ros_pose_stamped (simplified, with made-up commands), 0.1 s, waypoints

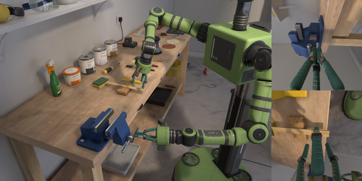R 470 -240 78, 18 -18 -97, -95 23 -22, 61. L 625 108 29, 89 -45 0, -23 -45 -87, 2. Camera 870 804 704, -29 -81 -52, -93 36 -3
right_pose: {position: {x: 0.4704, y: -0.2397, z: 0.0781}, orientation: {x: -0.605, y: 0.786, z: -0.128, w: 0.017}}
right_gripper: {position: 0.0613}
left_pose: {position: {x: 0.6250, y: 0.1080, z: 0.0285}, orientation: {x: -0.513, y: 0.487, z: -0.678, w: 0.201}}
left_gripper: {position: 0.0019}

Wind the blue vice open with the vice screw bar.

right_pose: {position: {x: 0.4720, y: -0.2423, z: 0.0521}, orientation: {x: -0.605, y: 0.785, z: -0.128, w: 0.017}}
right_gripper: {position: 0.0605}
left_pose: {position: {x: 0.6251, y: 0.1083, z: 0.0275}, orientation: {x: -0.512, y: 0.489, z: -0.677, w: 0.202}}
left_gripper: {position: 0.0000}
